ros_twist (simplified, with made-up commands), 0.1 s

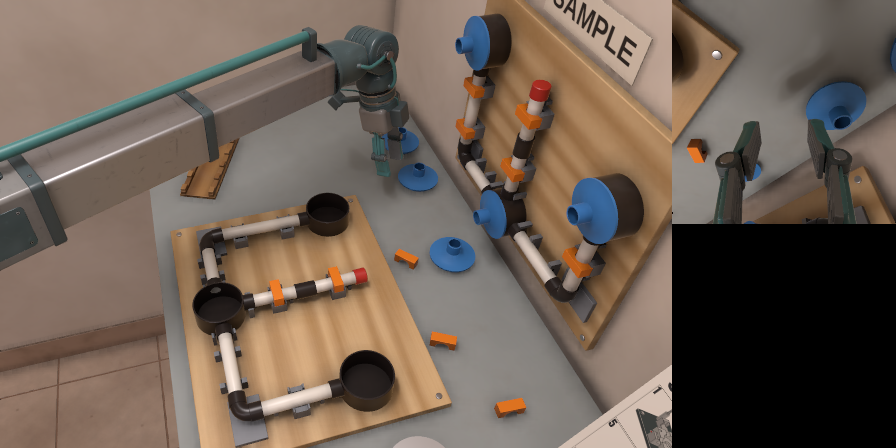R 874 341 941, 18 -13 -98, 71 70 4, 42. Base. Camera 525 -455 1662, 20 66 -72, 96 -28 1

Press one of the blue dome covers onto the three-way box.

twist: {linear: {x: 0.161, y: 0.057, z: -0.050}, angular: {x: 0.09, y: 0.19, z: -0.50}}
gripper: {position: 0.039}
cmd_vel: {linear: {x: 0.000, y: 0.000}, angular: {z: 0.00}}
